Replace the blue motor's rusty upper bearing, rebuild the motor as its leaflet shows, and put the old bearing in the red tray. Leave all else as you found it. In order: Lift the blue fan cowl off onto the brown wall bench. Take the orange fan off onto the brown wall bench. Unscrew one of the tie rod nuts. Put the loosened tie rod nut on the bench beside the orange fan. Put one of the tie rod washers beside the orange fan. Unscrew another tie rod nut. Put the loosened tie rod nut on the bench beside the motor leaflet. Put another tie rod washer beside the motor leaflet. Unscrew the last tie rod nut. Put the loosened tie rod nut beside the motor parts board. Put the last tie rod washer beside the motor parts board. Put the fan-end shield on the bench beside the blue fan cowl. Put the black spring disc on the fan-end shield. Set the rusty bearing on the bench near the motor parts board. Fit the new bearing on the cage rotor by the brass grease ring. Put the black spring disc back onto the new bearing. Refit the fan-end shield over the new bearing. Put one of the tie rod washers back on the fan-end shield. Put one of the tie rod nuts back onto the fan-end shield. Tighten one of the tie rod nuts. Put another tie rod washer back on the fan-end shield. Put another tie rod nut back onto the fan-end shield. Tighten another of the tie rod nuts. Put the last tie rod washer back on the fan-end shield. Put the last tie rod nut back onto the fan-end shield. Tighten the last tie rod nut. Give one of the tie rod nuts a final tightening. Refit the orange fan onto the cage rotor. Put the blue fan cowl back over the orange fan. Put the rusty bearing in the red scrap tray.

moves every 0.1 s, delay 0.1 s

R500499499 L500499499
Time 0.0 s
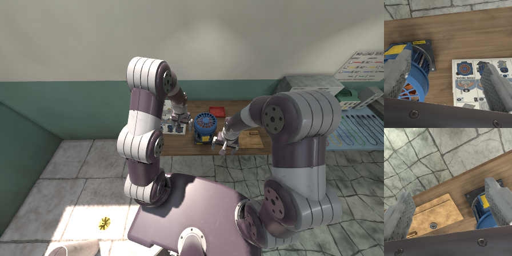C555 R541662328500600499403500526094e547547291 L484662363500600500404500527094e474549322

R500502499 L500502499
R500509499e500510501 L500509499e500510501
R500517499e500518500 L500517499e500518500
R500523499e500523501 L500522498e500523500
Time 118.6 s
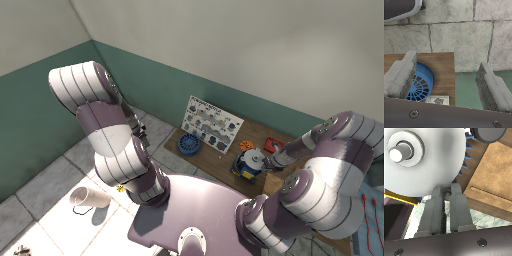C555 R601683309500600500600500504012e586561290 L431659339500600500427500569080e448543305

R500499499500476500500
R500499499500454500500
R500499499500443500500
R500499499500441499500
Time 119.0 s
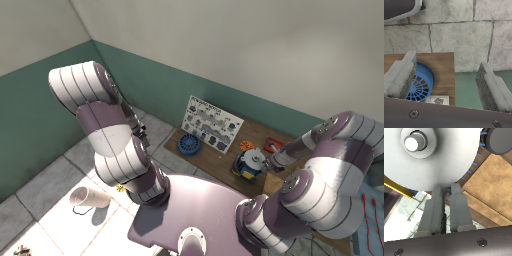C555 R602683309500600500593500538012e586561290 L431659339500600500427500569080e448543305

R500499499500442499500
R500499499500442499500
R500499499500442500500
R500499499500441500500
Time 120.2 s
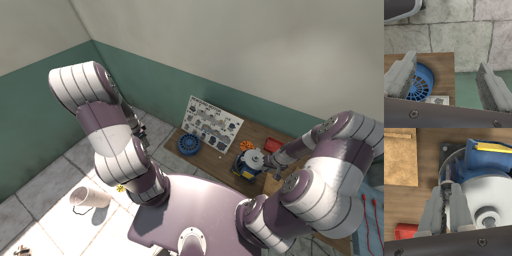C555 R601683309500600500401500514012e586561290 L431659339500600500427500569080e448543305

R500499499500441499500
R500499499500441499500
R500499499500441499500
R500499499500441499500
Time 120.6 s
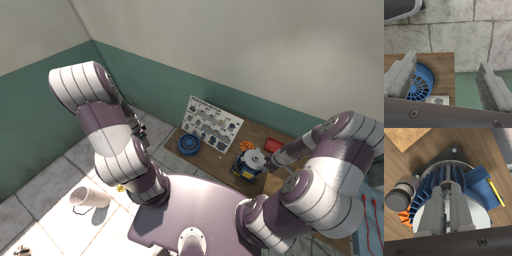C555 R601683309500600500426500433012e586561290 L431659339500600500427500569080e448543305

R500499499500441499500
R500499499500441499500
R500499499500442500500
R500499499500445500500
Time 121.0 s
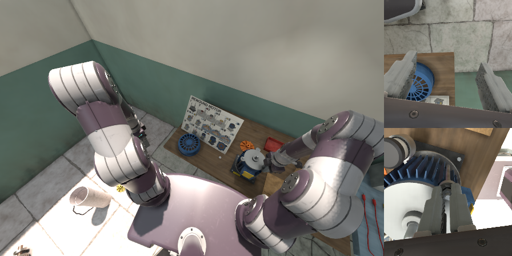C555 R601683309500600500504500400012e586561290 L431659339500600500427500569080e448543305

R500499499500465500500
hold
hold
hold
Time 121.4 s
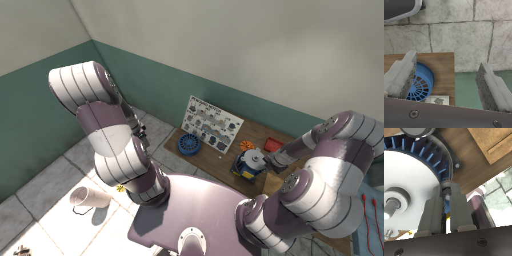C555 R602683309500600500553500415012e586561290 L431659339500600500427500569080e448543305

R500499499500500500514
R500499499500500500509
hold
hold
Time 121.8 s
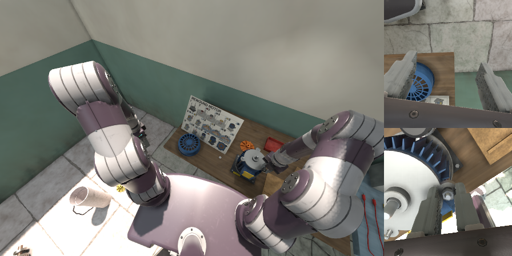C555 R602683309500600500553500415021e586561290 L431659339500600500427500569080e448543305

R499499499500513500500
R499499499500536500500
R500500499500552500500
R500500499500558500500
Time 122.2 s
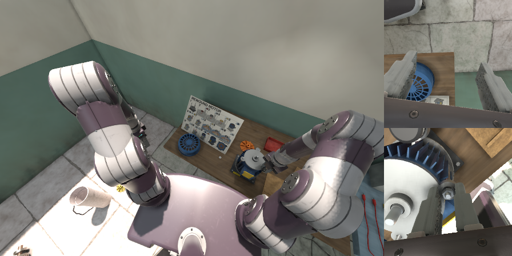C555 R601683309500600500531500405021e586561290 L431659339500600500427500569080e448543305

R500499499500559500500
R500499499501559500500
R500499499501559500500
R500499499500559500500
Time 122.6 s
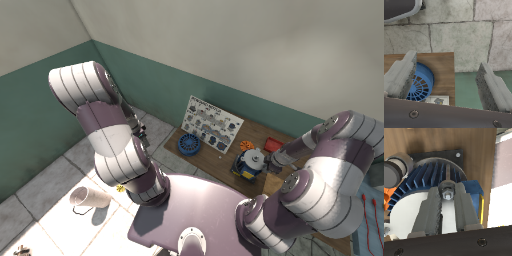C555 R601683309500600500448500414021e586561290 L431659339500600500427500569080e448543305

R500499499500558500500
R500500499500559500500
R500500499500559500500
R499500499500558500500
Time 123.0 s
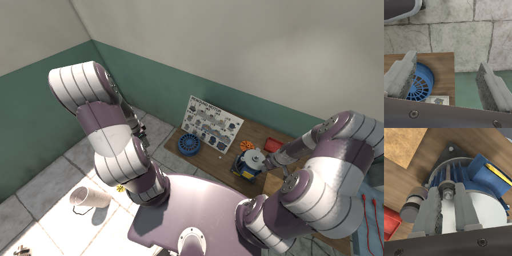C555 R602683309500600500401500485021e586561290 L431659339500600500427500569080e448543305

R499499499501558500500
R500499499501559500500
R500499499501559501500
R500499499501559501500
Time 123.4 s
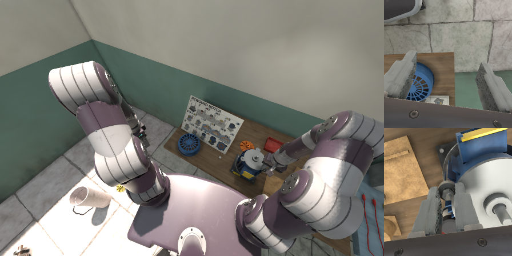C555 R601683309501600500425501566021e586561290 L431659339500600500427500569080e448543305

R500499500500558500500
R500500500500559500500
R500500499501559500500
R500499499501558500500
